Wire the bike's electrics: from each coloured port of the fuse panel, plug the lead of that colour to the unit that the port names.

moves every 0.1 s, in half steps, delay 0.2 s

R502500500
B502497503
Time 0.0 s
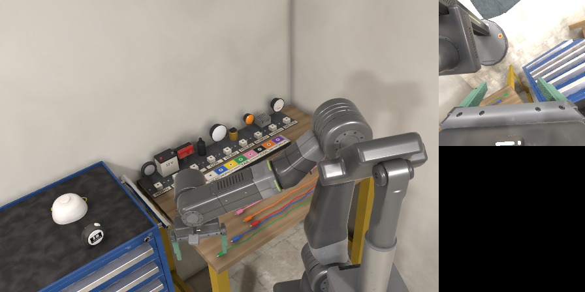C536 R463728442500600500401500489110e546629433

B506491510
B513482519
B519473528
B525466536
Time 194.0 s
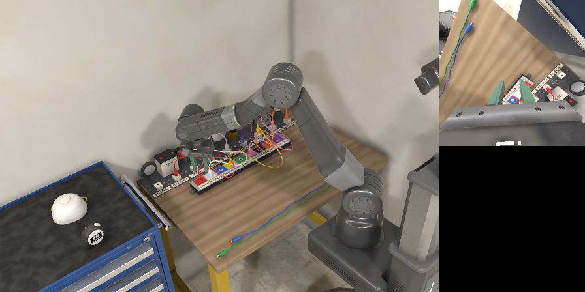C536 R459752555499600500404499529033e529646516

R558500436474524510500
R559502437474526513500
R559504437476526514500
R555508436479526514500
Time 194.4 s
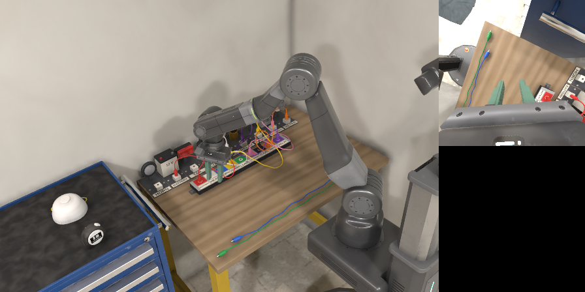C536 R471753541490598481412500547033e542639514

R552516436479526514500
R546528437477524515500
R541540440478524518500
R529554449480526518500
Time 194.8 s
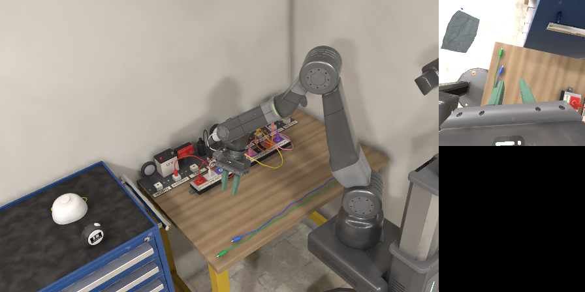C536 R483757526474591469423500564033e552635511

R515564456482526519500
R503574464481524520500
R495576475482524522500
R490570484484524520500
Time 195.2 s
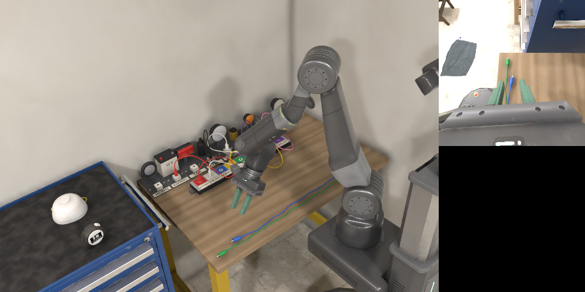C536 R486771516454581463437500578033e546638515

R488560490488522518500
R487546494492516516500
R490532497494510511500
R496518499
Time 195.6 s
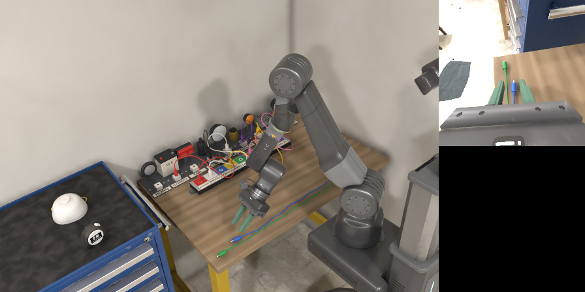C536 R484785513438571465451500587033e530649530

R500508497497500503500
R500502497
hold
hold
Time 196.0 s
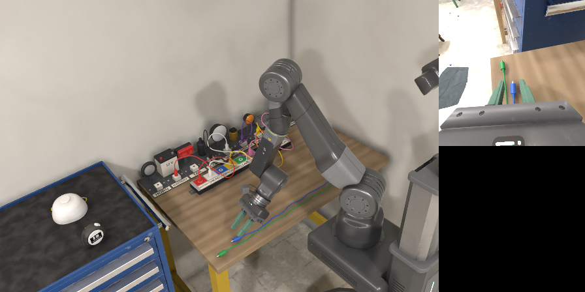C536 R483788513436568465453500588033e526653534

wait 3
R500500500
hold
hold
R504518501502502501488
R503536503502504501500
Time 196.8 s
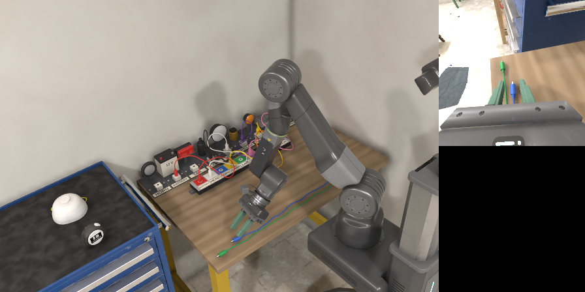C536 R483788513436568465452500588033e526653534

R502538504
R502530501
R501518498
R503510497
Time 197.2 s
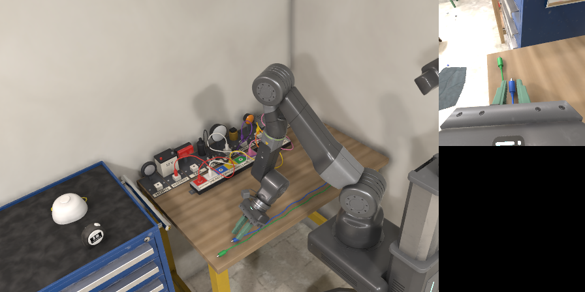C536 R483795514435568467454500589021e520661540

hold
hold
R503502500501500498480
hold
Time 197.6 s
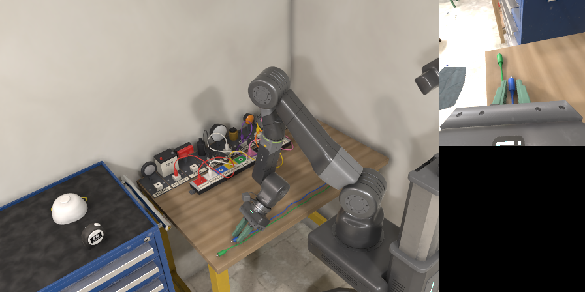C536 R483796514435568466454500589020e519663541

hold
R504502498
hold
hold
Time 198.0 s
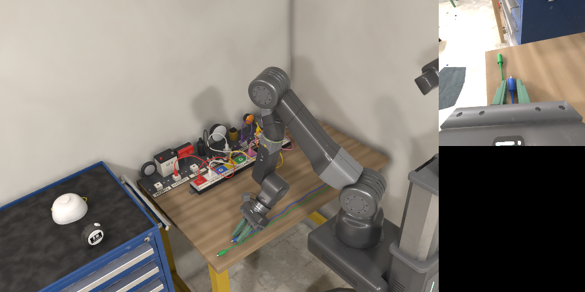C536 R483796513435568466454500589014e519662541

hold
hold
R504488501503498497500
R507470504502494494500
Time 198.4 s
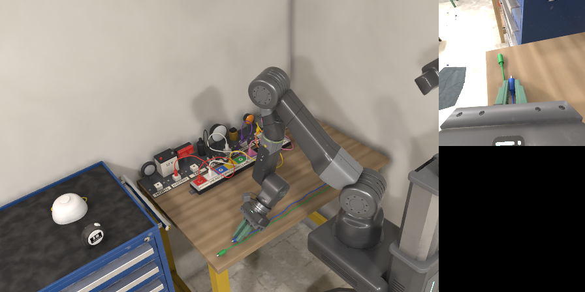C536 R483796513435568466454500589013e519662541

R513450503504488488500
R517436504510482482500
R518424510515478479500
R517416517519476477500
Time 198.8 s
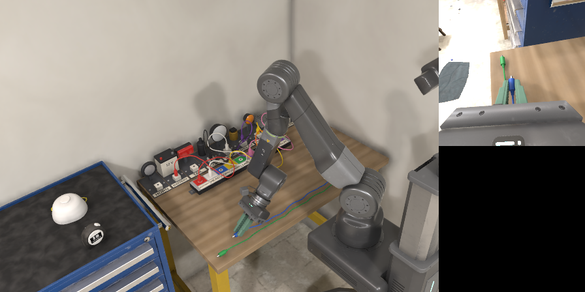C536 R485787514444575464446501584013e530649528

R515416525521476478500
R511418534521476478500
R506426546521476478500
R502434558522476479500
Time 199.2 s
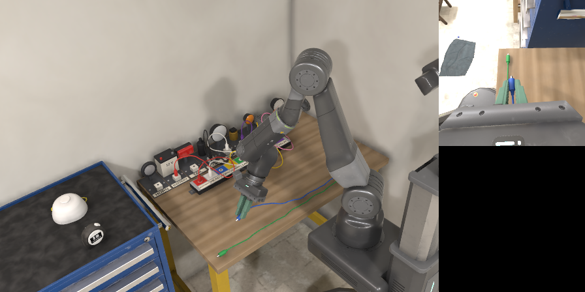C536 R489769519464587466431500573013e549636512

R497448570524476481500
R491460578524474481500
R487472582525474482500
R484482585525476485500
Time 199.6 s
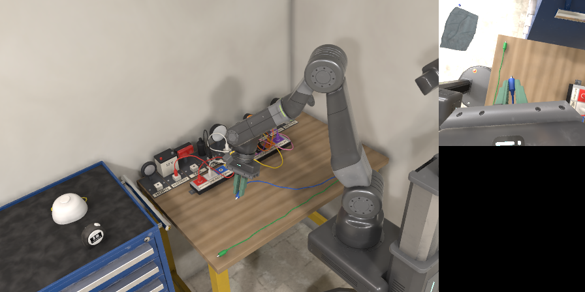C536 R488757534484596477419500558013e553635511

R482488586525476485500
R482492586527474486500
R482494586527474489500
R482494586528476492500
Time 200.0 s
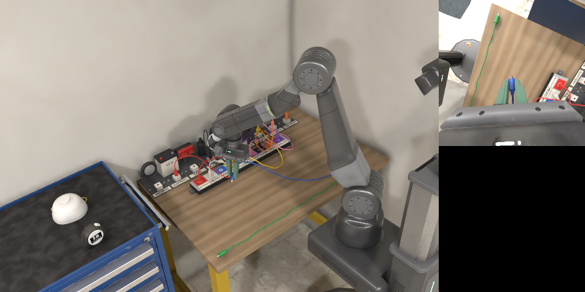C536 R483754553498600495409500542013e545638515

R482494586528476492500
R483494584528474492500
R483500584529474493500
R481508583529474496500
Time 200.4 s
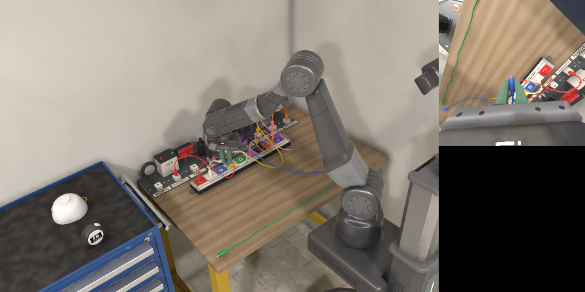C536 R479752572504599515403500524013e538642519

R481520580531474497500
R484532577531476500500
R486546571531476500500
R488558562530474501500
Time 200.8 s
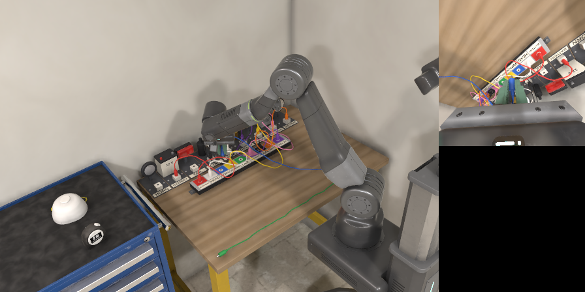C536 R474757590502593537400500505013e532647525

R491566549529474503500
R494568536527476504500
R495564525525478505500
R497560516522480505500
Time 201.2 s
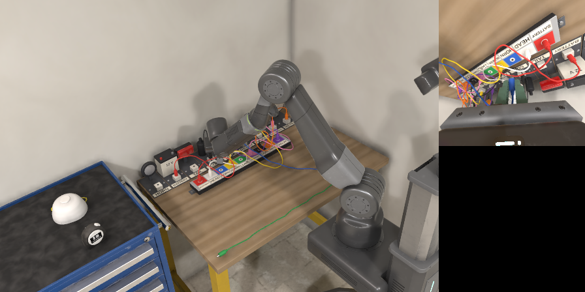C536 R471770602493582557401501487013e524654533

R501550508516484505500
R502540504509488505500
R502526501505492504500
R502514501
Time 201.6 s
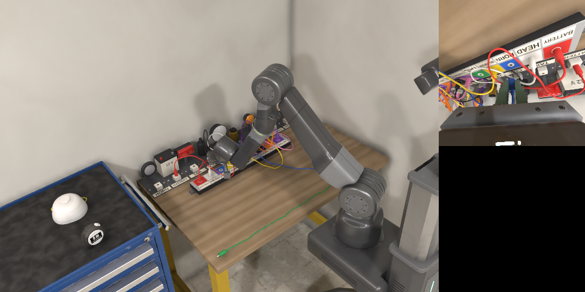C536 R471781605483574565403500475013e522661542

hold
R503500500
hold
hold
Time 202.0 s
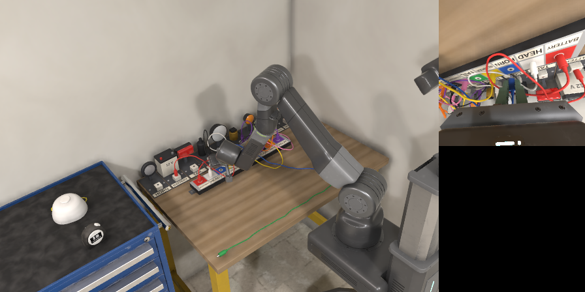C536 R471783606481573566404500473013e521662544

R503500500
R503508500
R503518500
R502518501
R502514501
R501516498
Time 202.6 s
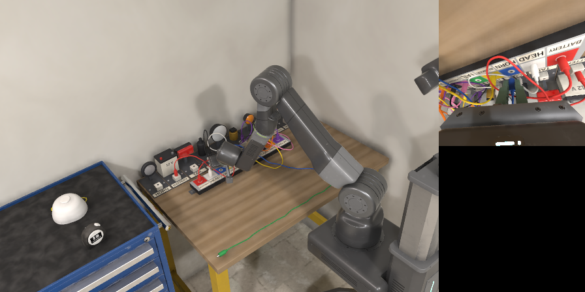C536 R471786606482573566404500473013e520665546

R501520498
R503524500
R503528500498500499500
R503530500
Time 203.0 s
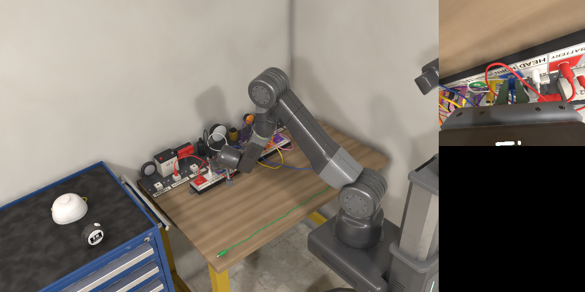C536 R470789606481572567404500473013e519667548

hold
R503516500
R503506500
R503504500
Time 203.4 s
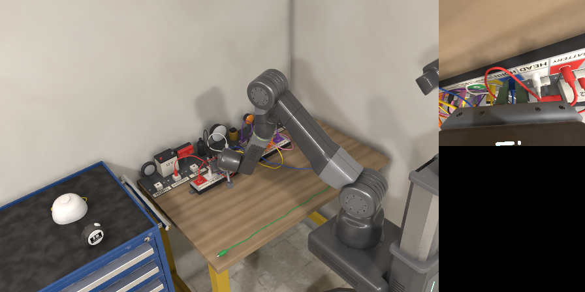C536 R470790606481571567404499473013e518668548

hold
hold
R501498498500500500500
hold
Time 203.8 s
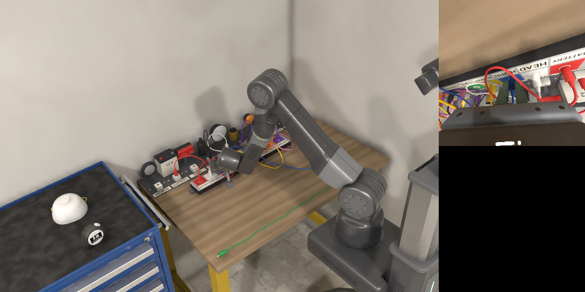C536 R470790606481572567404500473013e518667548

hold
hold
R503498500500500500510
hold
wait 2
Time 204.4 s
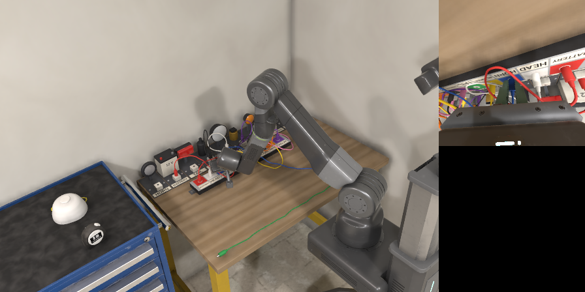C536 R470790606482572567404500473013e518667548

hold
hold
R503494497500500500509
R505482491498500499500
R507464482496498499500
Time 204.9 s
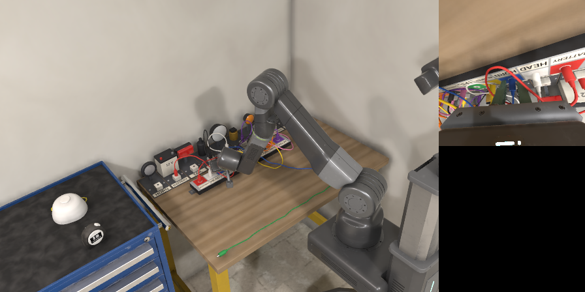C536 R471790606482572567404500473032e519667547

R510442472494496498500
R512428466491494498500
R513422465485488496500
R518420468482486493500
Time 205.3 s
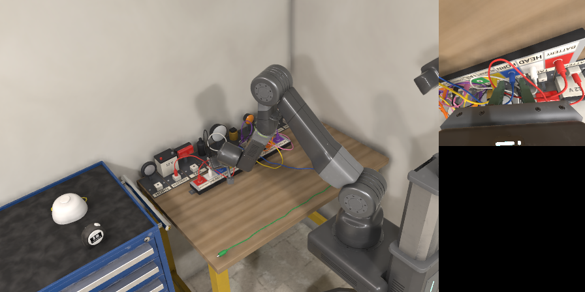C536 R472780601481575563404500471032e525657539

R527428470482486493500
R534436474482484490500
R542442477480484489500
R560446480479482488500
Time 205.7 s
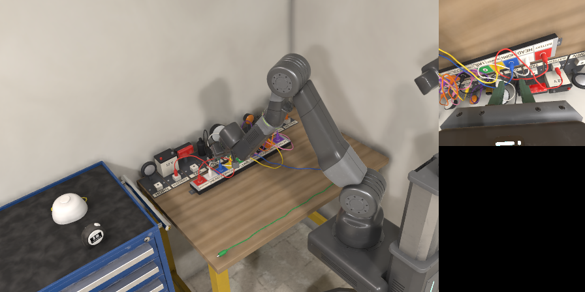C536 R477764594478583551408500461032e537645527

R581454483477480487500
R593466491474478484500
R599480499475478483500
R603494507475478483500
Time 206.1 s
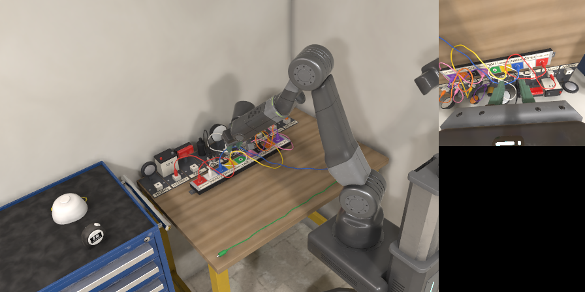C536 R491753590480592533415500448032e552637521

R606500509475478480500
R606504512476478478500
R606504512479478478500
R606504512481478476500
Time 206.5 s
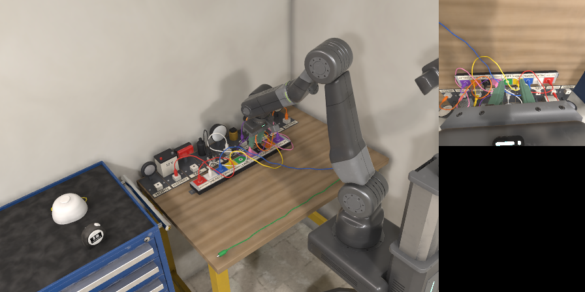C536 R513751592488598513425499433032e560635524

R608504510481478476500
R608506510482478475500
R608504513483478473500
R608504513483478473500
